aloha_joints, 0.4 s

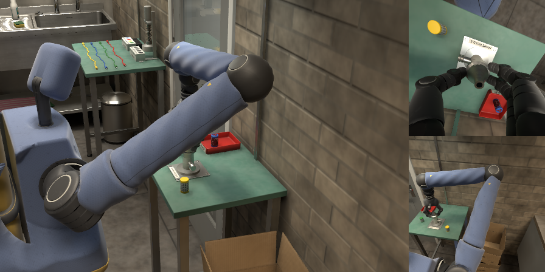R joints 128 19 -95 120 -74 34 96, 543 65 998, 0 5 -100, -15 99 5, 41, tips 0 -32 175, 15 32 178, -15 31 177. Torso joints 457. Camera -115 -1372 1789, 40 81 -43, 90 -45 1
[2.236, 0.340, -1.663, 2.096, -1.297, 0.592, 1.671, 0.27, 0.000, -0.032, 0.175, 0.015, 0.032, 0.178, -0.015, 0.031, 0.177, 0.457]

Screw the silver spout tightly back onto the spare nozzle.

[2.254, 0.330, -1.673, 2.112, -1.290, 0.574, 2.445, 0.17, 0.000, 0.006, 0.159, 0.015, -0.002, 0.165, -0.015, -0.002, 0.165, 0.458]
